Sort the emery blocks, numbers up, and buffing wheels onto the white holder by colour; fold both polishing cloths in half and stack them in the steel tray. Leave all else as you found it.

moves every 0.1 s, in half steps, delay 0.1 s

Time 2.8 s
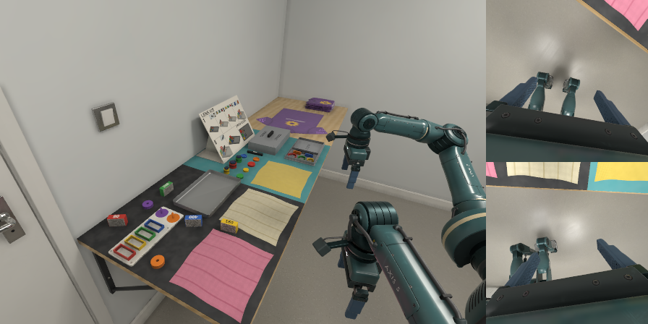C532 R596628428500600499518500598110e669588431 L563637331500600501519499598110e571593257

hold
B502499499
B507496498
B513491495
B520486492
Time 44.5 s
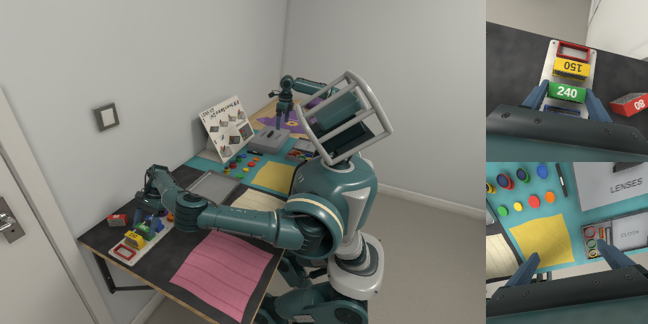C532 R553628547500600499546500589110e624588528 L413675405476584451410501544072e468618370

hold
L500496502
L502480506
L505460512e505474508
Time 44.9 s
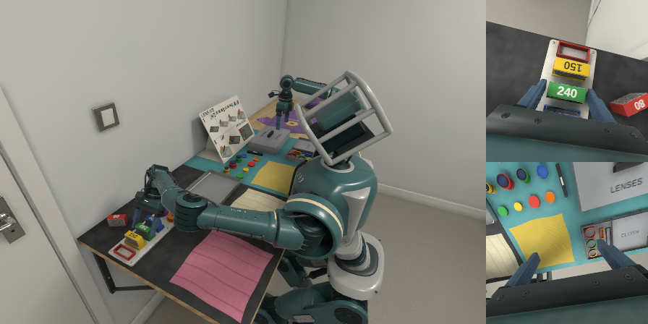C532 R553628547500600499546500589110e624588528 L413674405476584451410500544076e468618370

L503440518500506500500
L500432522500514502500
L491454519498524502500
L485482513498532502500
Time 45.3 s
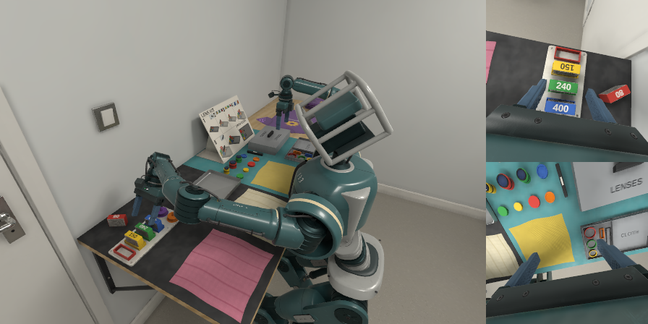C532 R553628547500600499546500589110e624588528 L413662409472584453414499551076e469612372

L479498512498536504500
L477500512498536504472
L479502510496536504500
L479502512496536504500
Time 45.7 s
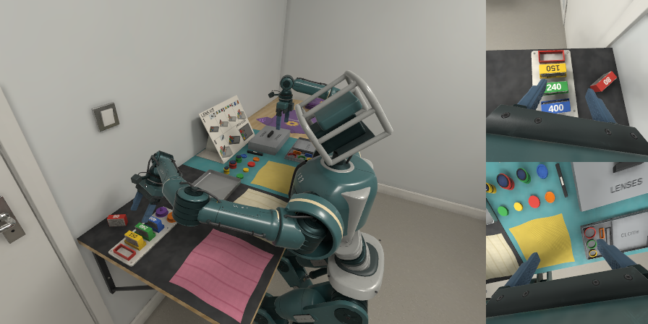C532 R553628547500600499546500589110e624588528 L409661411458582461430499571071e470611368

L479502512498534504500e502490480
L479502512498536504500e500492480
L481500512498536504500
L481502512498536502500
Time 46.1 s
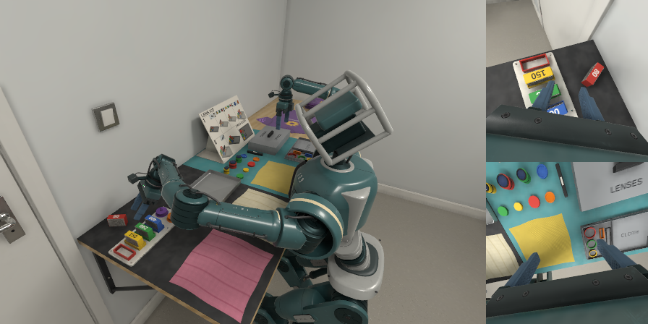C532 R553628547500600499546500589110e624588528 L404661414447580472451498587048e470610364

L481502514498536502500
L479502514498536504500
L473504516498536504500
L467508519498534504500
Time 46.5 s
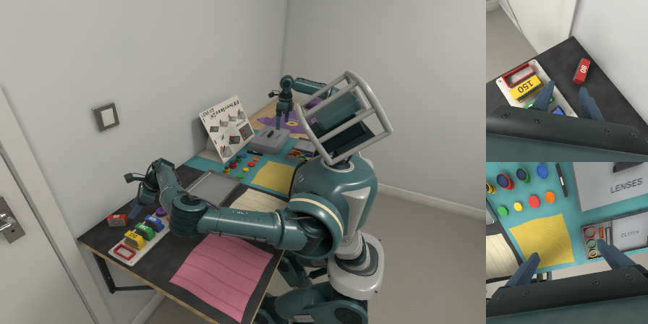C532 R553628547500600499546500589110e624588528 L400662416439578486476499597048e470611359

L458516523498522502500
L454522524498512502500
L465518519
L483508507
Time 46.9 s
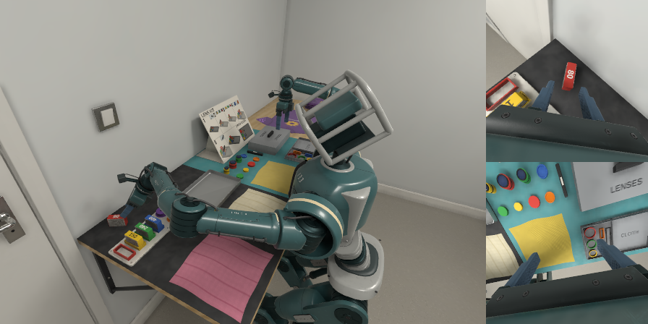C532 R553628547500600499546500589110e624588528 L391665421436577494491500600048e469614362

hold
hold
hold
L484512499
L468526499
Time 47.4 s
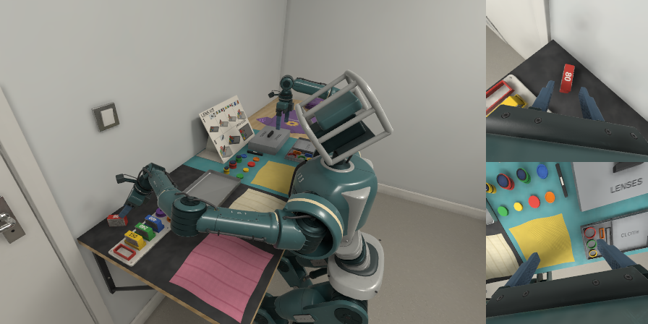C532 R553628547500600499546500589110e624588528 L390665422436576494491500600048e469615364

L462536499e498520530
L464536497500498500500
L470532496
L476530498
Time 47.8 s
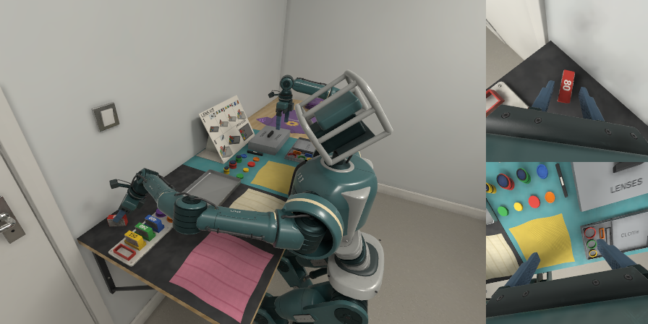C532 R553628547500600499546500589110e624588528 L383672421436577494490500599048e468620370

L486516499
hold
hold
hold
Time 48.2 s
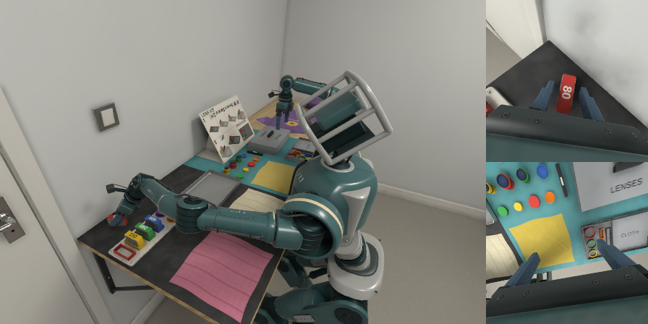C532 R553628547500600499546500589110e624588528 L379676421436576494490500599048e468623373

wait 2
L500500500500500500460
L500500500500500500460
L500500500500500500460
L500500500500500500464
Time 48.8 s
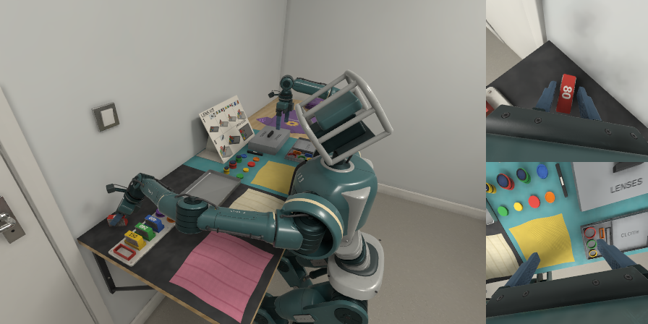C532 R553628547500600499546500589110e624588528 L379676421436576494490500599036e468623373

hold
hold
L500488498
L502466498
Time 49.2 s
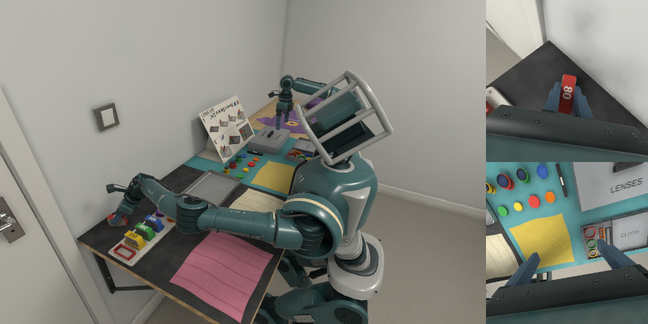C532 R553628547500600499546500589110e624588528 L379676421436576494490500599023e468623373

L507440491500502500500
L518420480500504498500
L527428460500512498500e506450423
L538454443500524500500
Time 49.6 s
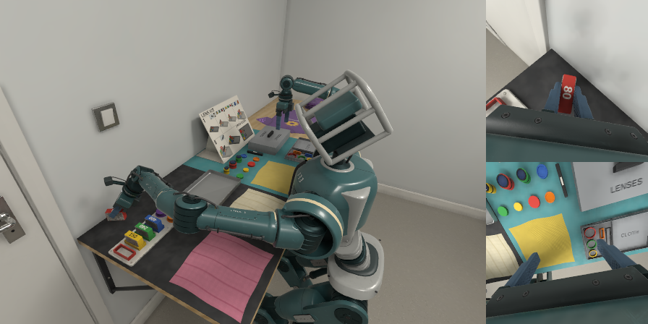C532 R553628547500600499546500589110e624588528 L381664419436577494491500600023e468617368

L541482431500532500500
L542496428500536498500
L543502430500538498500
L543502430500536498500
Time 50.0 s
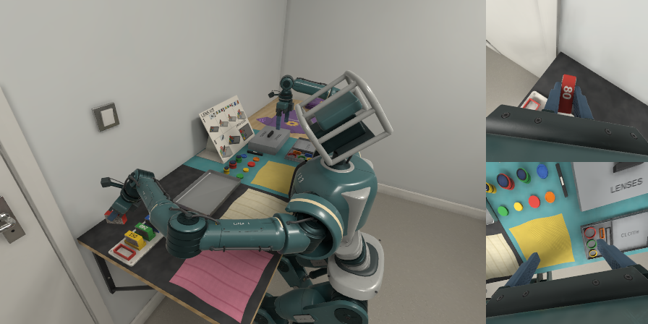C532 R553628547500600499546500589110e624588528 L390658405436577508512500599023e472613343

L541506431500536498500
L541512431500536500500
L534524443500528500500
L521540466500514498500
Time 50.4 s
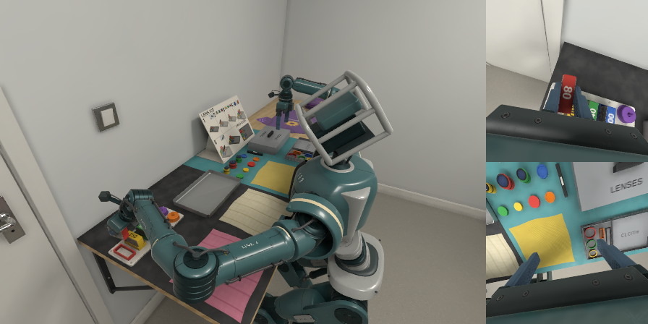C532 R553628547500600499546501589110e624588528 L398659391440577524538500593023e481617321

L511542485500506498500
L505530494
L502514496
hold
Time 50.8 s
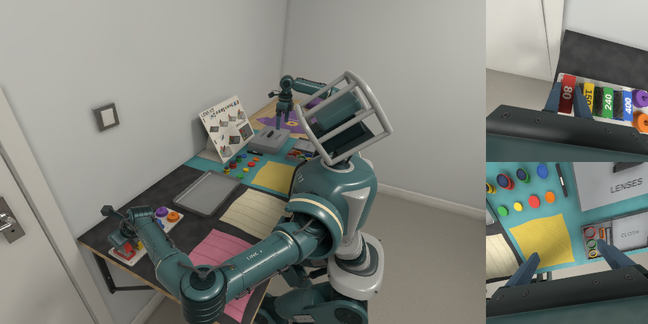C532 R553628547500600499546500589110e624588528 L402667386443577529545500590023e485620316

hold
hold
L498510502e498492504
L498520506e495498506
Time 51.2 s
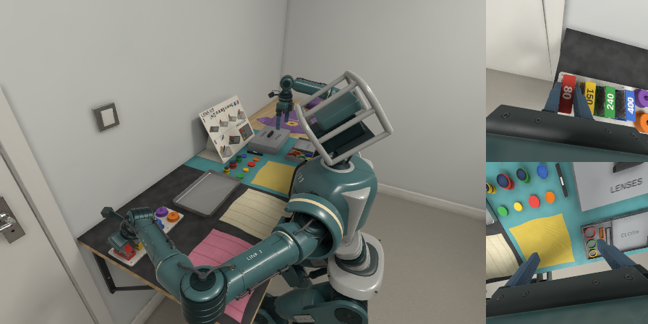C532 R553628547500600499546500589110e624588528 L401667386443577528544500590023e485621316

L498522506e496502504
L500522502
L500522500
L502526500
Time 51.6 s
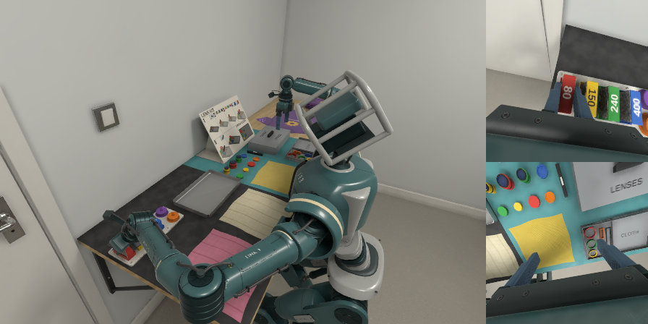C532 R553628547500600499546500589110e624588528 L401672387442577529544500590023e484620317

L502516500
hold
hold
L502506498500500498510
L502506498500500498507
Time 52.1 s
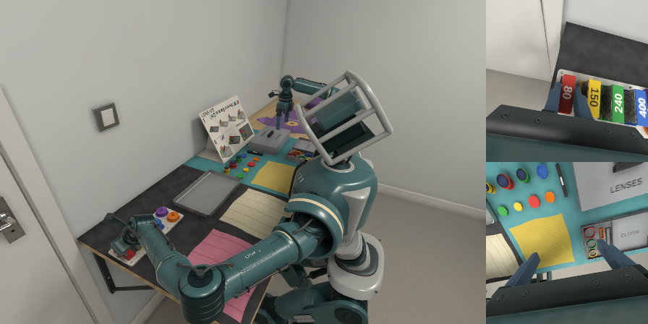C532 R553628547500600499546500589110e624588528 L401674387442576529544500590023e484621317

hold
hold
L500496500
L506480498
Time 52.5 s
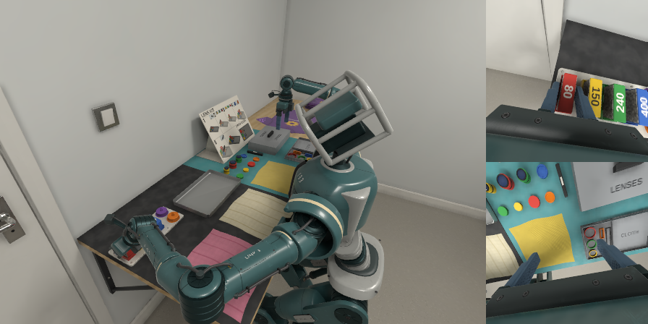C532 R553628547500600499546500589110e624588528 L401675386443577529544500590030e484621317

L516460497498500500508
L535446505496508498500
L553446516492516497500
L569462533488524497500
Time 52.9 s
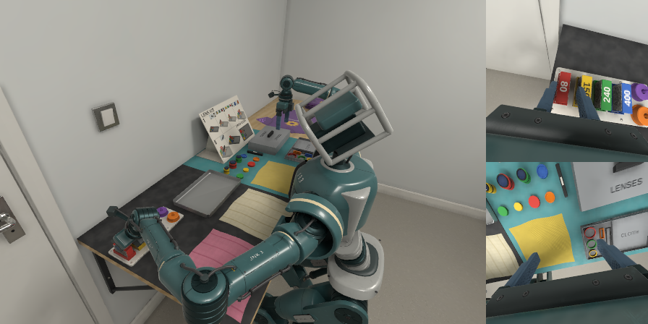C532 R553628547500600499546500589110e624588528 L406666387444578529548501588038e486620315

L578482544486530495500
L580492552486534495500
R500500500500500500460 L580494552484534495500e495484508
R500500500500500500460 L582494552483534493500e489480517
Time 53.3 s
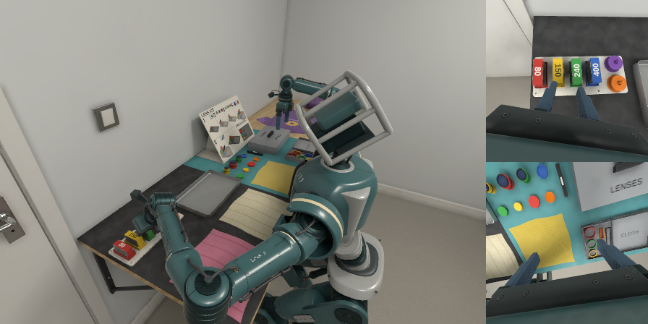C532 R553628547500600499546500589110e624588528 L423662396453582532566508575038e487619314

R500500500500500500460 L580494550483534493500e487482519
R500500500500500500460 L580496550485534493500e486480523
R500500500500500500460 L580494550486534495500
R500500500500500500460 L580496550484534495500
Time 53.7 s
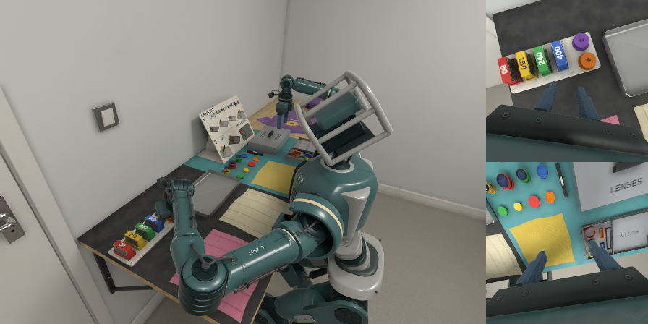C532 R553628547500600499546500589077e624588528 L440660407465588532583513555038e485614317

R500500500500500500466 L580496550484534495500
L580496548485534493500
L580496548485534493500
L580498548486534495500
